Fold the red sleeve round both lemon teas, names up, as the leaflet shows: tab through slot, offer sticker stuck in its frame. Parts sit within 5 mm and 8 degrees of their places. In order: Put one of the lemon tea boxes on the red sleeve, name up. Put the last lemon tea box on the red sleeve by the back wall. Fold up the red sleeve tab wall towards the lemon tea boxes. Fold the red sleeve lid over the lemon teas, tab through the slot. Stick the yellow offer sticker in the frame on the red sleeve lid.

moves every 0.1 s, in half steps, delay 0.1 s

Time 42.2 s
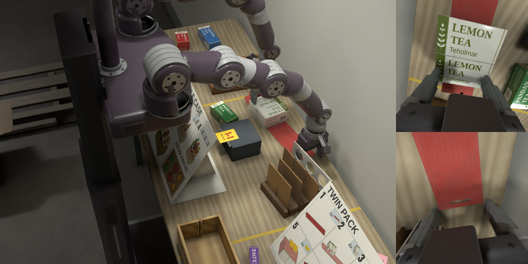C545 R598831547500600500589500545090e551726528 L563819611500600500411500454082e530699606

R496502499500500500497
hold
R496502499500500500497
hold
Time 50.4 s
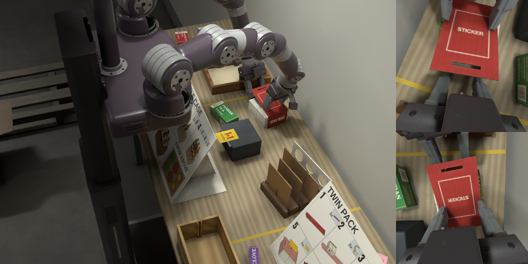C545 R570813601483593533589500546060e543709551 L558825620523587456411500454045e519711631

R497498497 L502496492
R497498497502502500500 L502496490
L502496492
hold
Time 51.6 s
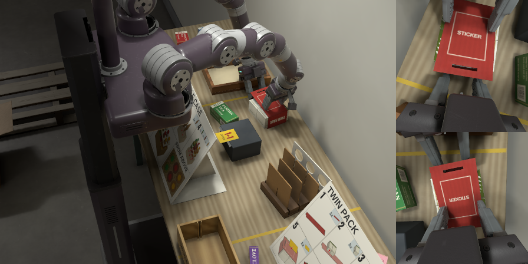C545 R570814601484593532589500545060e542710551 L558824620523587456411500454045e519711631

R499502498 L499498496
L501498494
L502498490
L502498490
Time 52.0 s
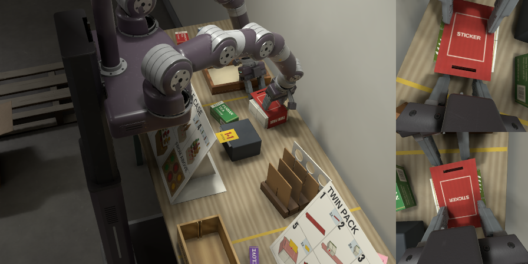C545 R570814601485594531589500545060e542710552 L558824619523587456411500454045e519711631

L502498492
hold
hold
R496500499495500497500 L498498500
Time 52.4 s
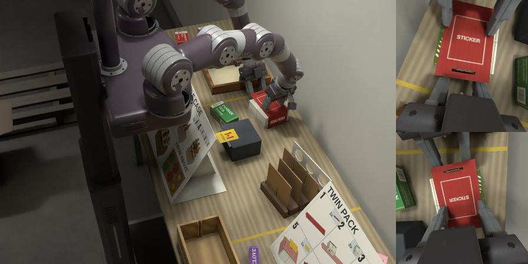C545 R570814601485594531589500545060e542711552 L559824618523587456411500454045e519711630

R496504499485500492500 L495498503502500500500
R496506499476500488500 L492498508505498503500
R496508499465498483500 L491498512507498504500
R499508498463500482500 L491498512509500504500
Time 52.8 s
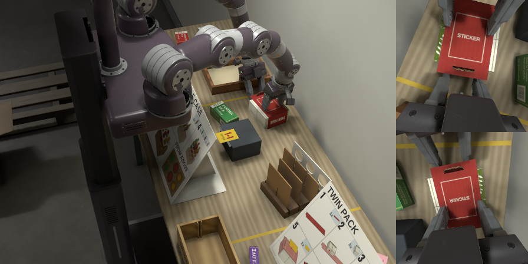C545 R570815601490598519589500545060e540711555 L558824620522588458412500453045e519710630

R499510498467500483500 L491498510509500504500
R499508496478500488500 L494496507509500504500
L496494507511500505500
R497504495 L497494505511500507500
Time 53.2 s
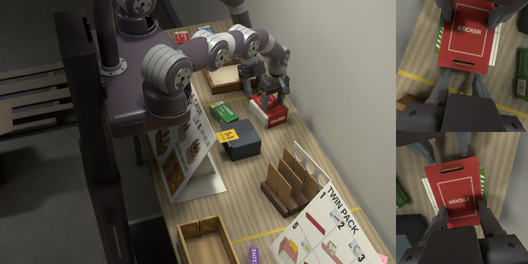C545 R570816601501600498589500545060e533717560 L556824622520591464412500453045e520708630

R497502495 L495494505513500507500
R497496495501500502500 L495494505513500507500
R497488495503500503500 L493492504515500508500
R497486495 L496492501511500505500
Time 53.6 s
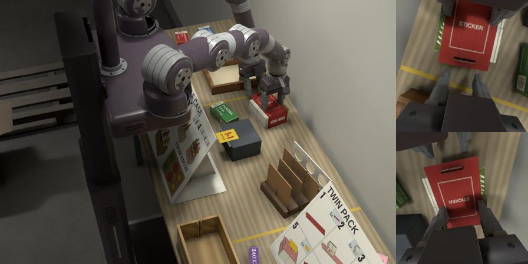C545 R570816601500600499589500545060e533717560 L556823624515595472412500453045e521705628

hold
L497496497502500500500
hold
hold
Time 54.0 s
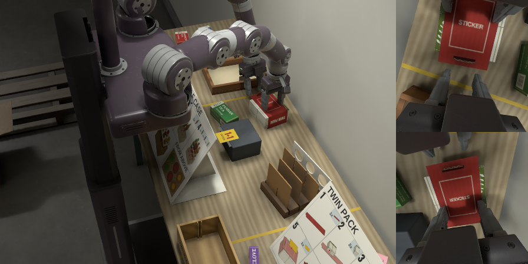C545 R570815601500600500589500545060e534714560 L555823624513596475412500453045e522703627

R499470496500502500500 L498470501
R500444492501508504492 L494438500502504500500
R501442482503524511500 L483420485504514499500
R500464469502538517492 L472424462504528499504
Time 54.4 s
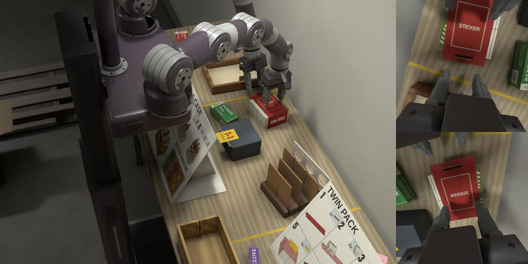C545 R570808601498600501591502541052e535707561 L555815625513596476411501455045e522696627

R502478461503550521500 L465448435507546498500
R504484458504558526491 L460476414509560496506
R506486458506560526500 L456492402511566497500
R506486460506560524491 L455492402511568497503
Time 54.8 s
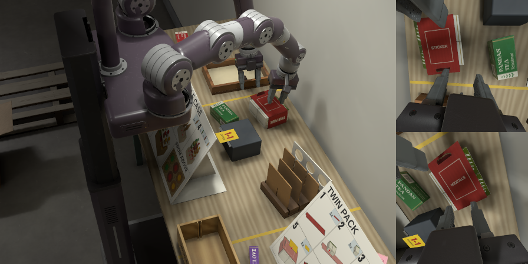C545 R571804593483598507598517505035e541702555 L548806611507597478401505488051e522683618

R506486460506562524500 L453490401511568497500
R506486460506562524491 L452490403511568497500
R506484460506560524500 L452492403511568497500
R506484460508560527495 L454492404511568497505
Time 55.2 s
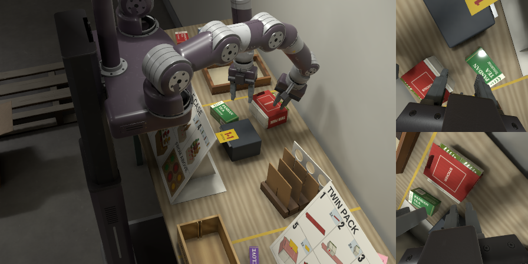C545 R573801585472594521587534464017e547699547 L539804592501599485408506538054e522679601

R508486461512560528500 L456492404512566495500
R512484462516558525500 L456492404510566494500
R513484464520558519500 L457492409509564496500e465494411
R515484467524558512500 L459492416509560498504e458498419
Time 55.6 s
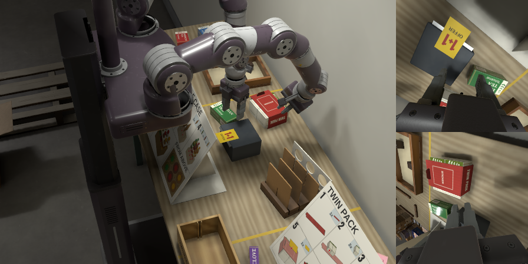C545 R575798577469585543557553437012e553696536 L530803572499600494436504577059e518676580

R515484467527560507500 L463498427509550498500
R517482465528560505500 L466504440505536497500
R521484464528562505500e512488445 L469514453502520499500e489504468
R521484464528562505500 L473518466
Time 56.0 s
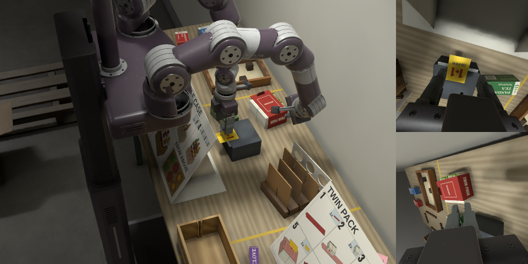C545 R579795570489573568524568431012e556692523 L522803557500600500465500594063e512676564

R521484464528562505500 L482514481500502500500
R519484464526556504500
R516486471519544505500
R511490482514530503500
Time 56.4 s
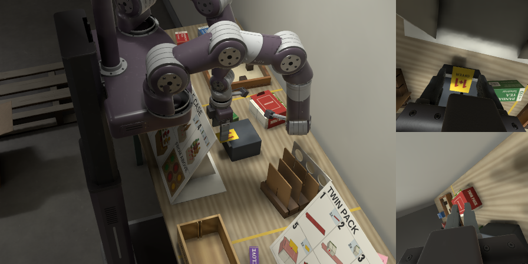C545 R584792562517559579493581441012e557691514 L519806554500600500467500594063e511679559

R507494487510522502500e488508489
R507494489508520500500
R505492489508520500500
R502492490508516502500
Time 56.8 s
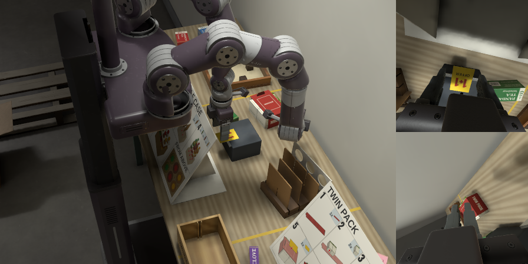C545 R586791559530553579483585449012e555693510 L519806554500600500466500594063e510679559

R500496494504510501500
hold
R498498501
Re466512496
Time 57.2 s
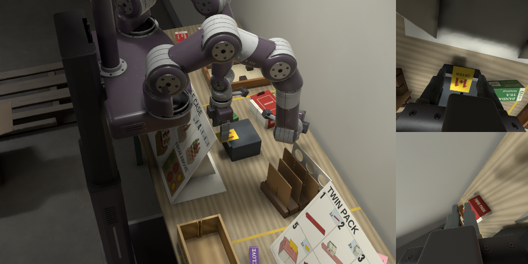C545 R586791557534552579479586453012e551694509 L519806554500600500466500594063e510678559

Re468512496 L498498501
hold
R497498503 L497498503
R497498505
L497498503
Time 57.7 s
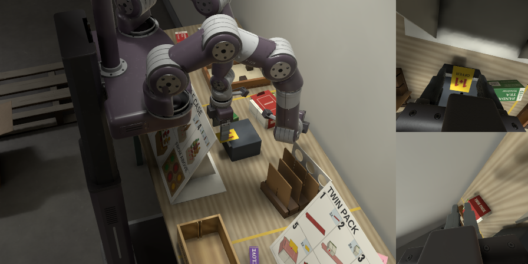C545 R586791558534552579479586453012e551694509 L519806554500600500466500594063e510678559

hold
hold
hold
L497516503500500500497
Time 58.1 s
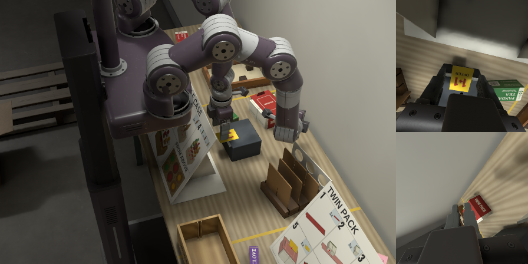C545 R586791558534552579479586453012e551694510 L519805554500600500466500594063e510678560

L497530505
L497534505500498498497
L497528503e515526491
L498524501e514524493
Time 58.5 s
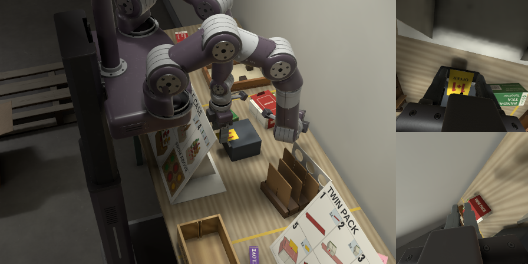C545 R586791558534552579479586453012e551694510 L519811555500600500466500594057e511683559

L498520501
L498512501
hold
hold
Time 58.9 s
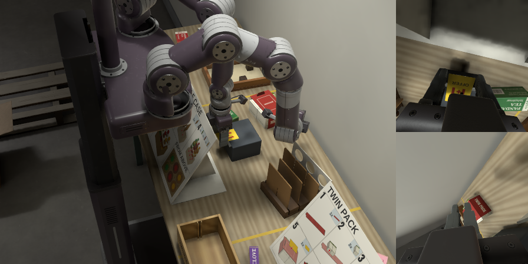C545 R586791558534552579479586453012e551694510 L519815555500600500466500594057e513687558

L498498501500500500497
hold
L498498501500500500497
hold
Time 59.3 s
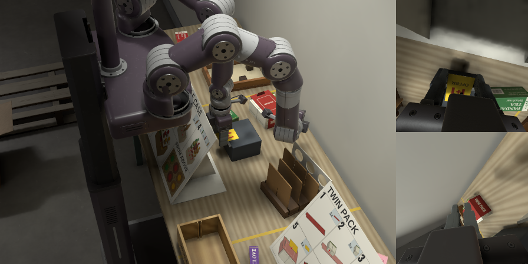C545 R586791558534552579479586453012e551694510 L519815555500600500466500594051e513687559

L498498501500500500497
hold
hold
L498500501500500500496
L498500501500500500509
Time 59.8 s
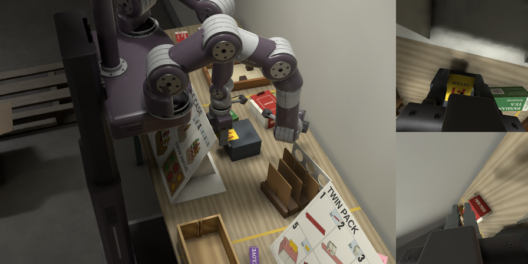C545 R586791558534552579479586453012e551694510 L519815555500600500466500594050e513687559

hold
L496498501500500500497
L496498501500500500496
L498498501
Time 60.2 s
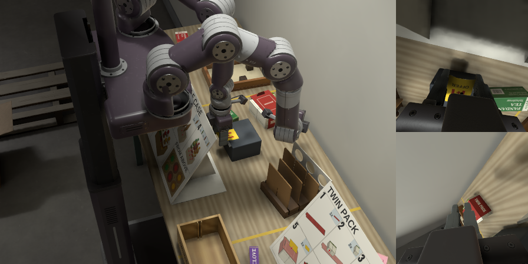C545 R586791558534552579479586453012e551694510 L519815555500600500466500594046e513687558

L500498502500500500497
hold
L498498501500500498497
hold
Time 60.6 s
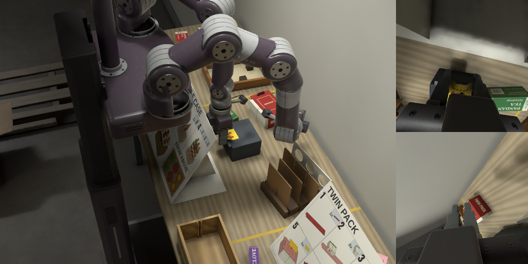C545 R586791558534552579479586453012e551694510 L519815555500600500466499594042e513687559

L498500500500500500497
L498498500
L498498501500500500497
L498498501500500500508
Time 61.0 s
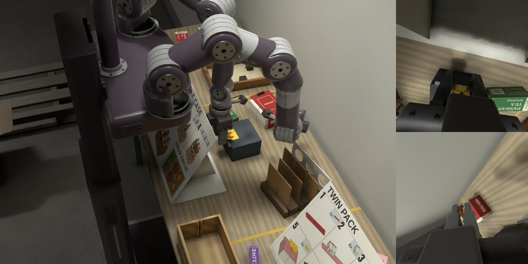C545 R586791558534552579479586453012e551694510 L519815555500600501466499594036e513687558

hold
hold
hold
hold
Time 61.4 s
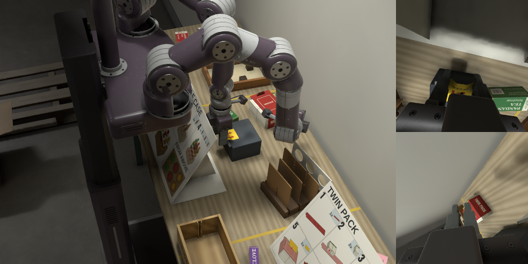C545 R586791558534552579479586453012e551694510 L519815555500600501466499594044e513687558

hold
L500492502500500502500
L500486502497500505500
Re502500500 L500480502496500509500e464494538
